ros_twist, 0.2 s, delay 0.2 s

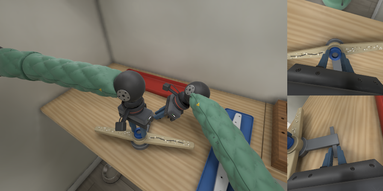R 766 53 18, -18 69 -70, 97 26 0, 14. L 627 61 67, 0 0 -100, 9 100 0, 35. Camera 388 -148 499, 63 44 -64, 50 -86 -10

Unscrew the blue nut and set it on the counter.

right_twist: {linear: {x: 0.000, y: 0.000, z: 0.000}, angular: {x: 0.00, y: 0.00, z: 0.00}}
right_gripper: {position: 0.000}
left_twist: {linear: {x: 0.000, y: -0.001, z: 0.001}, angular: {x: 0.00, y: 0.00, z: 2.06}}
left_gripper: {position: 0.025}
